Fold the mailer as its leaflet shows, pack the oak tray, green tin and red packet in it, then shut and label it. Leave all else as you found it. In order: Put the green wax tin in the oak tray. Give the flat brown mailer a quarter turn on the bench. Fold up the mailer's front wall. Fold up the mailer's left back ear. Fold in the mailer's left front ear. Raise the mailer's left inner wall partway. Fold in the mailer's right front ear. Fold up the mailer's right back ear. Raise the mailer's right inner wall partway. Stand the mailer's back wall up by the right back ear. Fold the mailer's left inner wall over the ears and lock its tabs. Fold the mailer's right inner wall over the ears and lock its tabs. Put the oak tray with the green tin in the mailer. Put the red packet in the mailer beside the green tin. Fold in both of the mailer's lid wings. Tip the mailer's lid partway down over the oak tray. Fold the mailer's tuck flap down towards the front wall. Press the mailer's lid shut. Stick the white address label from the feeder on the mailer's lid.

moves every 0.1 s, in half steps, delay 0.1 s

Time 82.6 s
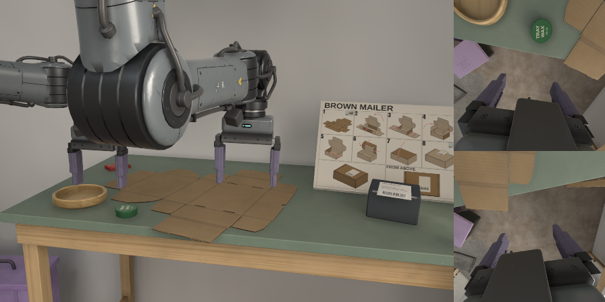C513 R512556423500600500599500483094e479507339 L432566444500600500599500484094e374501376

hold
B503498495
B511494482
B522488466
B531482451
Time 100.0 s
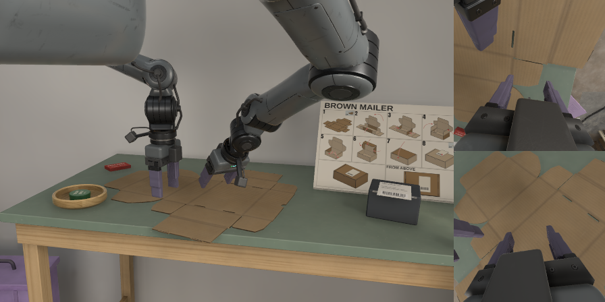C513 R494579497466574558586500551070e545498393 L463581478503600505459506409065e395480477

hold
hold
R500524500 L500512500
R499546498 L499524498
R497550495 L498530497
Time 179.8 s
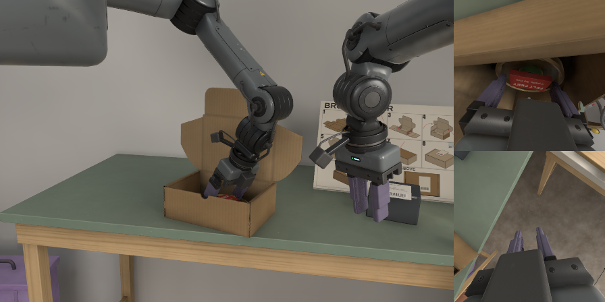C513 R566562401523596515554500416030e560480320 L499584470467587537425500434093e481468468

L501398503e481424519
L500430500e491444504
L498464499e500468496
hold
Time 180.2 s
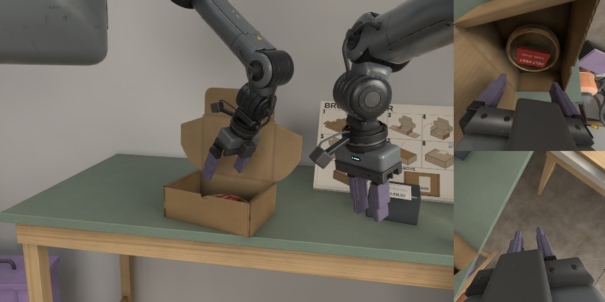C513 R566562401523596515554500416030e560480320 L499564470467587537425500434093e478452471

hold
hold
B500500501
B500500509
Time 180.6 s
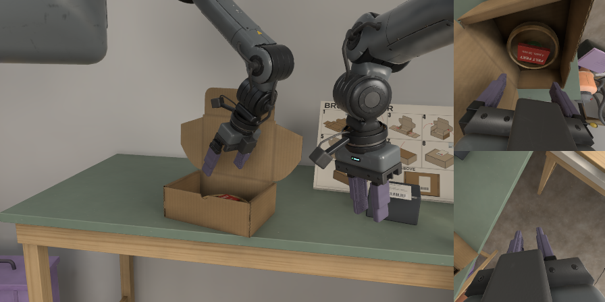C513 R566562401523596515554500416030e560480320 L499563470467587537425500434093e478451471

B500500523
B500500539
B500500552
B500500562
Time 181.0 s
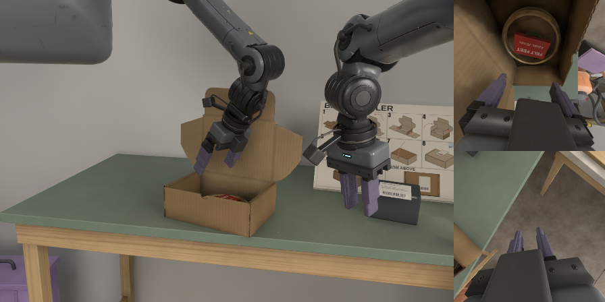C513 R562562409522596516559500420030e562480329 L492563474465587535429500429093e471451473

B500500566
B500500566
B500500561
B500500552
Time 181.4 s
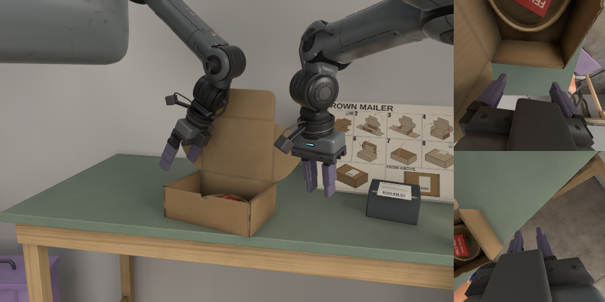C513 R549562433518596520574500433030e565479354 L467563482458587527445500417093e446451477

B500500540
B500499525
hold
L503500497
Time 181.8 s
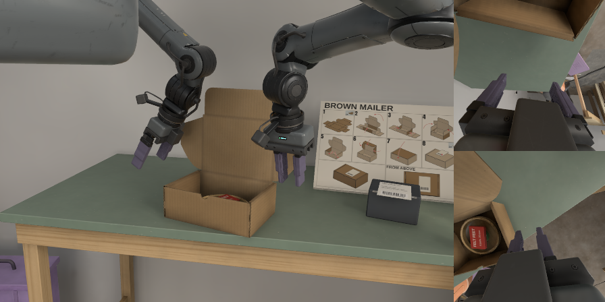C513 R538562446516596523582500443030e564479370 L450563485455587522456500410093e431451477

hold
hold
R500494503500494500508 L501494502499500498460
R499466511498466501500 L512470508493500488460
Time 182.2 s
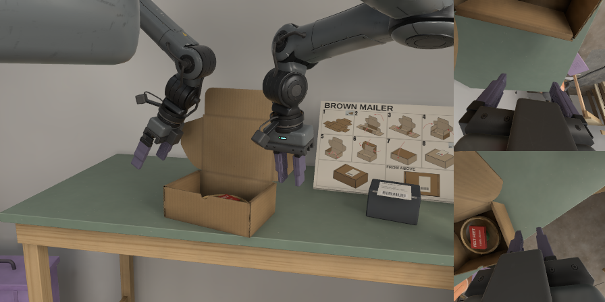C513 R538562446516596523582500443030e564479370 L450563484455587522456500410093e431451477

R498436523498436501500e516438495 L523442515488500476460
R497424528497422503500e516424495 L528428521486500470500
R497424525497420503500 L528428518484500471500
R497426525496420501500 L528428518484500471460
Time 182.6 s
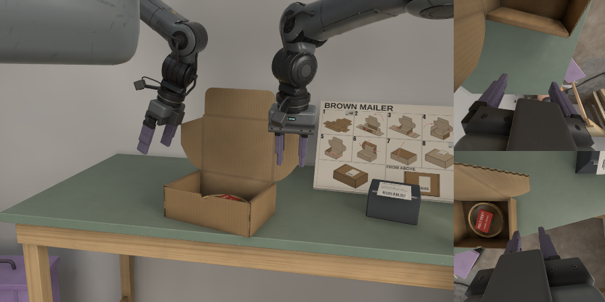C513 R538550450505597526598500481038e567469369 L455552487469594515456500410081e418442480

R500430526496420501500e491438518 L528430521483500470471
R504444533497418500500e480434529 L531436532483500470500
R513458541497418500500e464448547 L538450541482500468500
R522478552496420498500e448462563 L543472553482500468500
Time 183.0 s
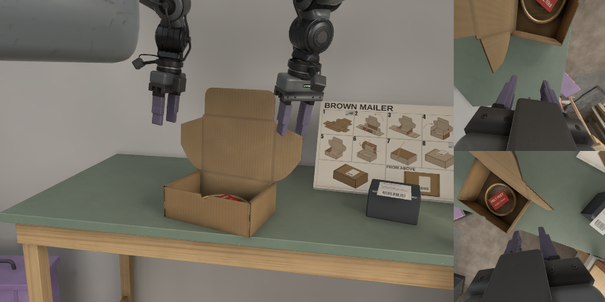C513 R538535456489597521591501542038e565456372 L461536493492600503456499410044e401435481

R528492560497424500500 L543488563485500469500
R525500549499436498500 L533498553488500476500
R518500537500454497500 L523500538492500484500
R512502518499476498500 L512504518495500491500e501502502
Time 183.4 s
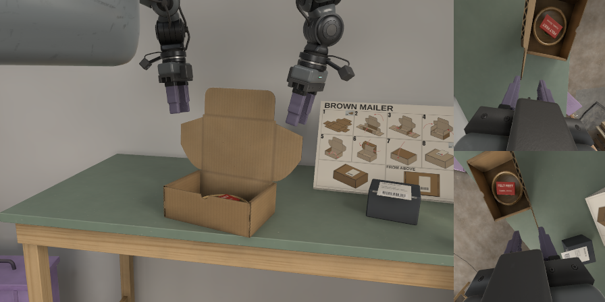C513 R543532468481598510554502584038e551450388 L470532505514599491455498411038e396439482

L502504506e500496500
R503502500
hold
hold
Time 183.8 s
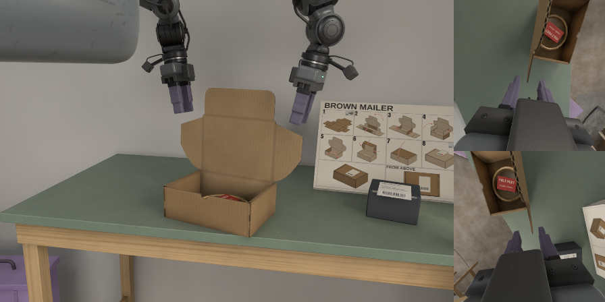C513 R544532470480598507545503589038e545450393 L472532507518598489455498411038e396439482

R497522503 L506522498
R494546505 L511544494
R493552504 L511550494
R494542505500500500462 L510542497500500500462
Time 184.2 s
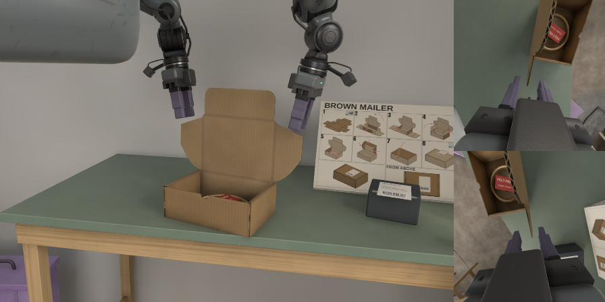C513 R544537471480598507545503589038e544453394 L473537507517598489455497411038e398442483

R497528503 L507530496
R497518500 L504518499
R498508501
L500502500500498500500
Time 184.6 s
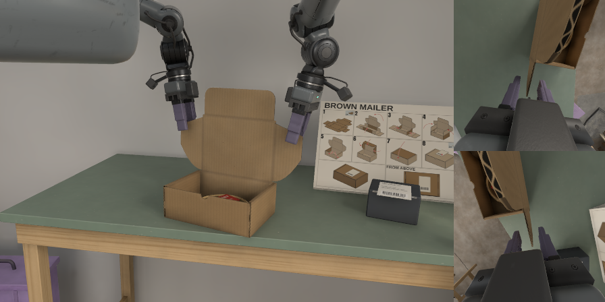C513 R543544471480598507545503589038e543458395 L474544506517598488455497411038e400446484

R499500498500506500500 L499500496500492500500
R496500493500516500500 L496500493500484500500
R491500486500532500500 L494500487500470500500
R488500482499548498500 L494500479500452500500
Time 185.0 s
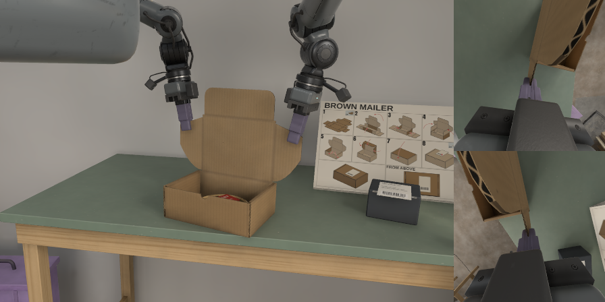C513 R543545471481598508548502588002e545458394 L475545505518598489459498409002e399447484

R480500478500568500500 L496500470501432502500e467508501
R473500476500582500500 L499500464501418502500e474504500
R466500481500590500500 L504500461501410502500e493506501
R463500486500594500500e510516490 L511500463501408502500e514508501
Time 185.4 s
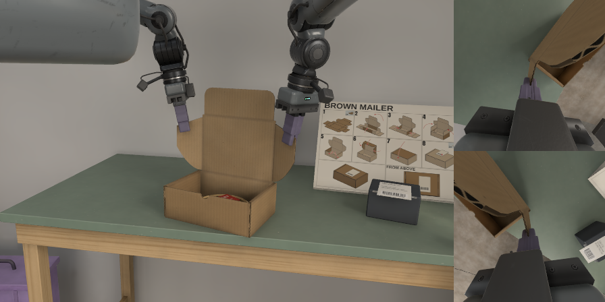C513 R538545467489598516585501552002e556461384 L473545499520598501509499400002e392448484

R461500493500592500500e494510508 L516500466500408500500e533506502
R463500499500588500500e479496522 L522502470500412500500e550504501
R468500505500578500500e472492528 L522500477502422499500
R475500507500564500500e468482531 L522500482502436499500
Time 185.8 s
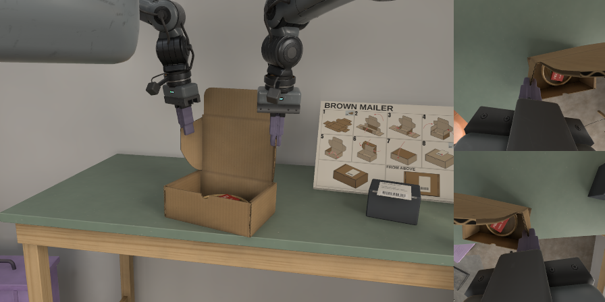C513 R530545465503598520599500485002e555463385 L477545491514598514571500430002e398450484

R485500504500538500500e481484521 L514500491500462500500
Re492492506
R500502500500502500500 L500500500500498500500
R500500500
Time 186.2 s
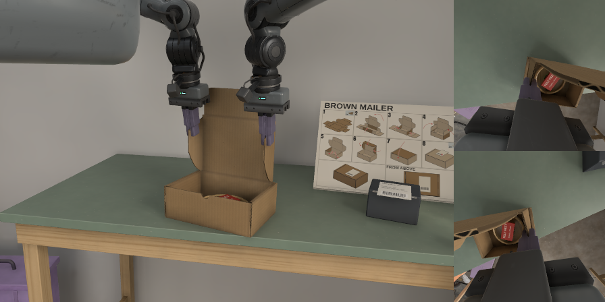C513 R526545466509598519590500456002e550460389 L480545489509598518589500454002e405451484

L498500501500498500540
L498500501500498500540
L498500501500498500540
L498500501500500500540
L498500501500500500540
L502500499500498500540
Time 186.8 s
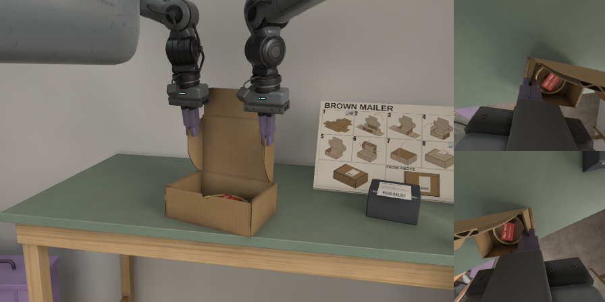C513 R526545466509598519590500456002e550460389 L480545489509598518589500455012e405451484

L502500499500498500530
L502500499
hold
hold
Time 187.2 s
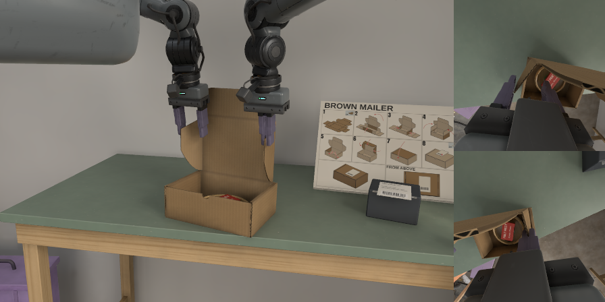C513 R526545466509598519590500456002e551460389 L480545489509598519589500455056e405451484

L499494498500502500500
L493462498503506497500
L486432501507512496500
L486446514517532489500
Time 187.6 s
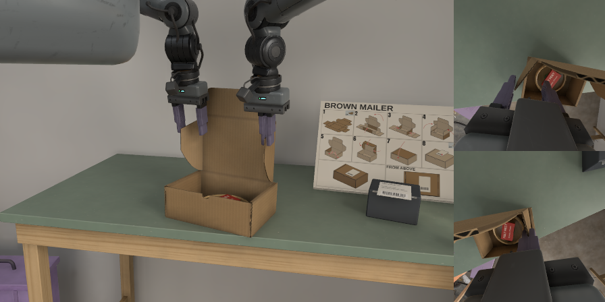C513 R527545466509598519590500456002e551460389 L479541489510598519589500453056e403449484

L489478524526550481500
L487496531527558476500e390518494
L488498533524560473500e374526484
L487498534520558471500
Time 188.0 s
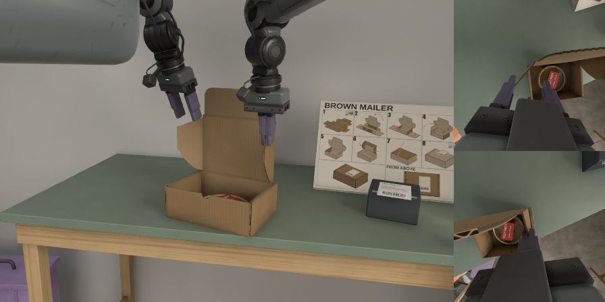C513 R526545466509598519590500456002e551460389 L476534494531591528568499427056e385448483

L487500531518558468500
L486498530515560465500
L484498528511560463500
R500500500 L484498528505560462500
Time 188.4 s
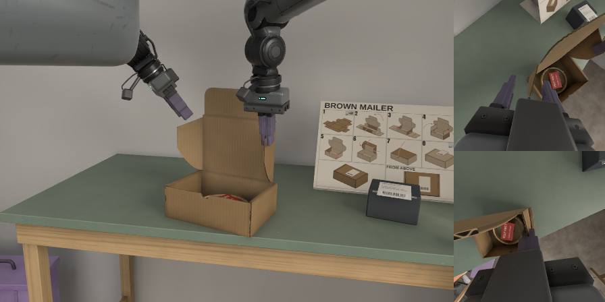C513 R526545466509598519590500456002e551460389 L474533500558578521534499406056e359457476

L483496527501560460500e482516491
L482496522497560461500
L484500521494558464500
L494518518492548468500
